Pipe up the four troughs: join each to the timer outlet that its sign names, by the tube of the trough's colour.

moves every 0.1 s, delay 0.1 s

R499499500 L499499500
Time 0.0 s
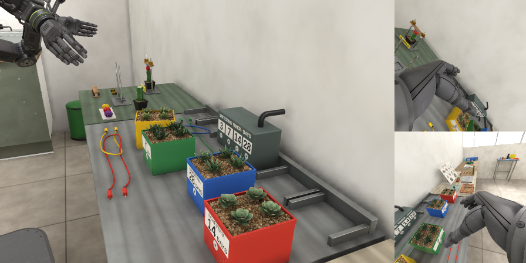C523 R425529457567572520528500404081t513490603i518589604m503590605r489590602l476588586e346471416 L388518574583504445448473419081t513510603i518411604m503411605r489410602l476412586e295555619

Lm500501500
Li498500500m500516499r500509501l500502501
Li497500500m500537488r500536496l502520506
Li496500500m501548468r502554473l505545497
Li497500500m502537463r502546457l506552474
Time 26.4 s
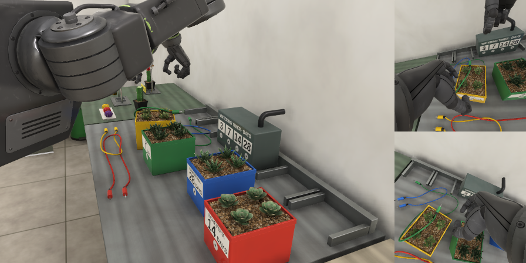C523 R484553503462591516592535517011t514523591i514556591m505536562r492533555l482534548e501494419 L444564510520591464428489432028t513489592i513434592m505463563r492466556l482467550e349529480

R534484487508487484500 L522507500507477503500t501491500i501505500
R528492485509487484500 L522507500507477504500t500497500i500502499
R525497484510487485500 L523506500507477504500t500494497i502510495m500500498r500500498l500500498
R524499483510486486500 L523507500506477505500t500504499i500502500m500500499r500500499l501500500
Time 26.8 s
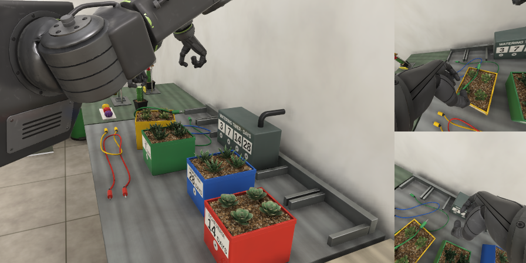C523 R497546500478595520593515534011t514522591i514556591m505536562r492533555l482533550e509488411 L452566511524594478450493414013t514478591i514442591m505463563r492466556l482467550e355529482

R523500483511486486500 L523507501506477505500t501499500r500501500e540497504
R523500482511486487500 L523507501505477506500t501493498i501506499m500500499r500500499l501500500e542489503
R522501482511486487500e524505471 L523506501505477506500t500500501i500498501m500500501r500500501e546480501
R519504481512486488500 L523506500505477506500t500500501e551476500
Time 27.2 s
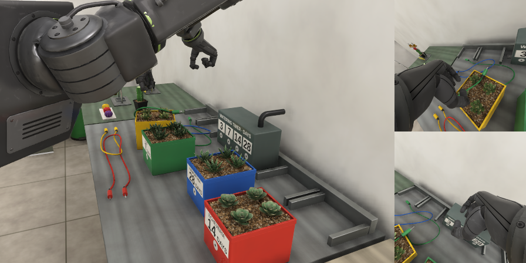C523 R506546495490595530586493550011t514522591i514556591m505536562r492533555l482533550e517486401 L460569512523597491476496403010t515477590i515446591m505463561r492467555l483467550e368528483

R515510480512486488500e528521470 L523506501504477506500r500500501e552477496
R509518478513486489500e529529470 L523507501504477507500l500500501e556476491
R503525475513486490500 L522508502503478507500e559474486
R496534473514485490500e516523481 L520512502503480507500e556481482
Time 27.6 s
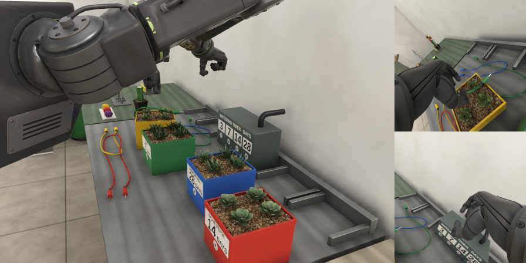C523 R512549489497591542574473561011t514522591i514556591m505536562r492533555l482533550e527491390 L468572513516599500504500400011t515477591i515444592m505463562r492466556l483467550e386520483

R491538471514485491500e519541476 L517514503502483505500e549490480
R487537473513486492500 L512515502501489503500e535499485
R488533477511489494500e516551476 L506515502e522502490
R491524483509492495500e509537483 L502510501e512502495
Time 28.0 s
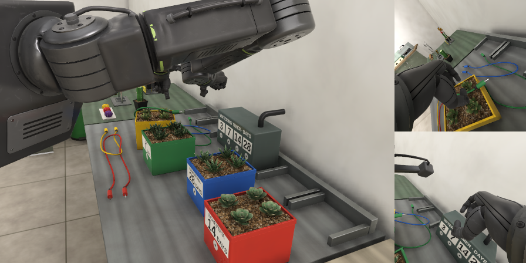C523 R510561480498583556559456567011t514522591i514556591m505536562r492533555l482533550e534504381 L475577514509599505525503403011t515477591i515444592m505463562r492466556l482467550e403515477

R494517489506494497500e506529487 L499506501e507499496
R496508494e503515493 L499501500e505496497
Le504497498
hold
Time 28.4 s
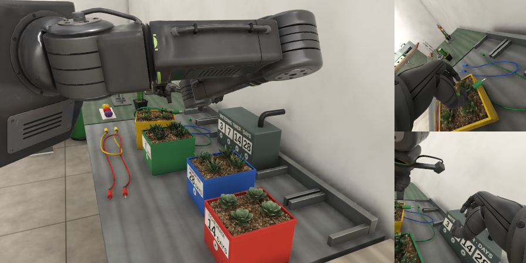C523 R508568475497578563551447568011t514522591i514556591m505536562r492533555l482533550e537515376 L476580515508600506526503403011t515477591i515444592m505463562r492466556l482467550e406514476

R499500499
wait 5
R498499500 L497500500
R497499501
L497500500
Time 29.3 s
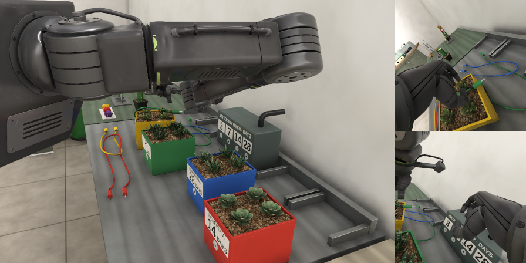C523 R508569475496578563551447568011t514522591i514556591m505536562r492533555l482533550e537515376 L476580515508600506526503403011t515477591i515444592m505463562r492466556l482467550e406514476

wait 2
L498499499
hold
L499501500
L502506502
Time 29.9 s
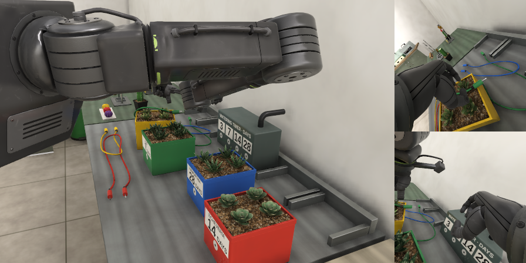C523 R508569475496578563551447568011t514522591i514556591m505536562r492533555l482533550e537515376 L475580515508600506526503403011t515477591i515444592m505463562r492466556l482467550e406514476

L505513504
L508517505
L508519505501501499500
L507519504
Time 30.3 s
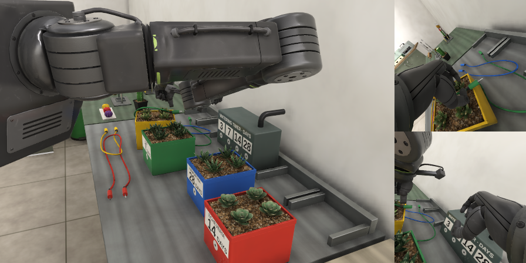C523 R508569475496578563551447568011t514522591i514556591m505536562r492533555l482533550e537515376 L477585517508600505526503403011t515477591i515444592m505463562r492466556l482467550e408517474

L505518503
L503515502
L501512501500500500500
L500508501
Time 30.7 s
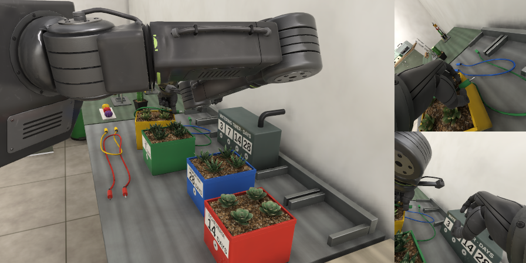C523 R508569475496578563551447568011t514522591i514556591m505536562r492533555l482533550e537515376 L480591518509599506525504403011t515477591i515444592m505463562r492466556l482467550e412523472

L499505500
hold
hold
hold
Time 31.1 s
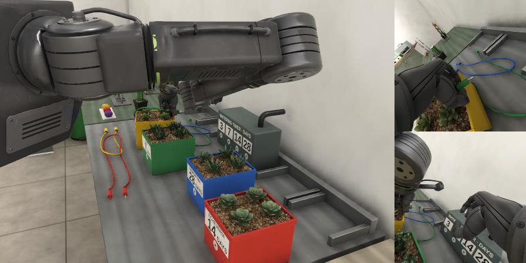C523 R508569475496578563551447568011t514522591i514556591m505536562r492533555l482533550e537515376 L480593518508599506525504403011t515477591i515444592m505463562r492466555l482467550e413524471

hold
hold
L499501500t500498500i500501500
L499500500t500495500i500505500
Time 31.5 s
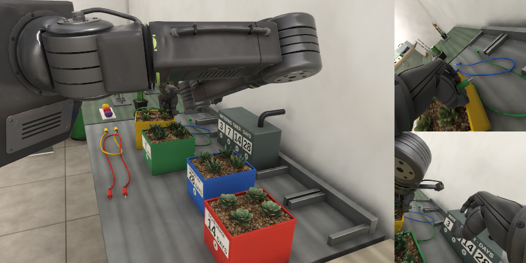C523 R508569475496578563551447568011t514522591i514556591m505536562r492533555l482533550e537515376 L480593518508599506525504403011t515477591i515444592m505463562r492467555l482467550e413524471

hold
R498499500 Li500505500
Li501505500
Lt500501500i500503500
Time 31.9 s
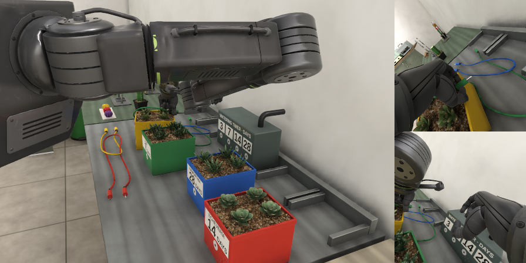C523 R508569475496578563551447568011t514522591i514556591m505536562r492533555l482533550e537515376 L480593518508599506525504403004t515472591i515449592m505463562r492467555l482467550e413524471

Lt500500498i500503498m500500499r500500499l500500499
Lt501495496i501506496m500500497r500500498l500500498
Lt501491495i502508495r500500497
Lt501489494i502510494m500500497l500500498
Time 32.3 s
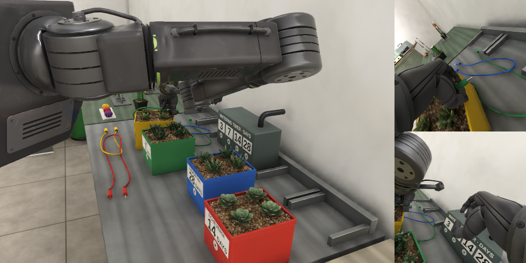C523 R508569475496578563551447568011t514522591i514556591m505536562r492533555l482533550e537515376 L480593518508599506525504403003t515473590i515451591m505463561r492466554l482467549e413524471

Re501515494 Lt503481489i504516489m500500497r500500498l500500498e501502499
Re502530487 Lt504476484i505521484r500500498
Re501539483 Li505521483m500500497r500500498l501500498e503500499
Re499540484 Lt504475484i506523482r500500498
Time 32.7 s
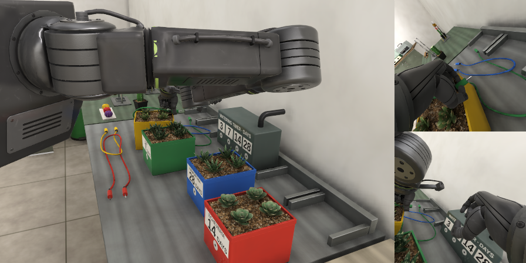C523 R507569475496578563551448568011t514522591i514556591m505536562r492533555l482533550e538519374 L480593518508599506525504403000t515471589i516452590m506463557r492466552l482467547e413524471

Re497539485 Lm500500497r500500498l501499498
Re494540487 Lt503479487i505521485r500500498
Re492540488 Lt502483490i504518488m500500498r500500498l500500498
Re490540489 Lm500499498r500500498l500500498
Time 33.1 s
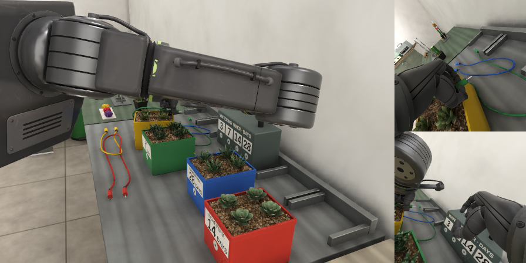C523 R508569475496578563551448568011t514522591i514556591m505536562r492533555l482533550e537533369 L480593518509599506525504403000t515470589i515452591m506463554r492466550l483466545e413524471

Re488539490 Li504518487r500499498
Re485540491
R500499498500499500500t499496500i499505500e486533491 L499497499
R501499495498495501500t499490500i499510500e494514489 L499493499t501485491i503516489r499499499l500499499
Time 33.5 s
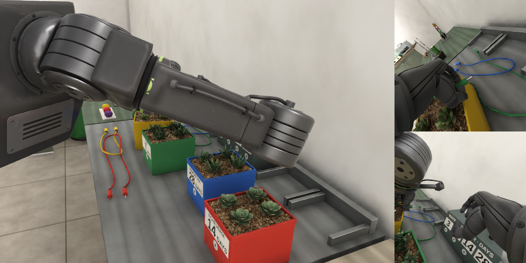C523 R508569475496578562551448568011t514522591i514556591m505536562r492533555l482533550e533546365 L480593518509599506525504403001t515470589i516452591m506462553r492465548l482466543e413524471

R504499491495491501500t498486502i498515502 L499484499t501488494i503513492
R505499486491487502500t499483508i499517509 L500473500500501499500t501489495
R506498483489484502500t499487509i499513510 L503461501500502497500r500499499
R507498482488483503500t500492507 L508451502500503494500
